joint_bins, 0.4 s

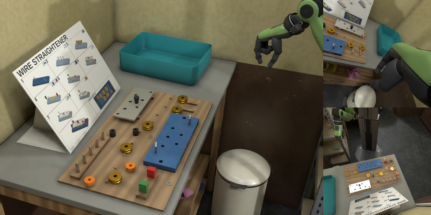R joints -6 -2 141 -98 -3, 390 -146 244, 0 0 -100, 100 4 0, 10, tips 15 29 124, 15 64 125, 6 44 75, -10 40 67. Torso joints 859. Base. Camera -162 890 808, 58 -60 -55, -71 -71 2

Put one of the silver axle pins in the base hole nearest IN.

129 127 126 128 128 26 128 128 128 128 128 128 128 128 128 128 128 128 128 128 128 152
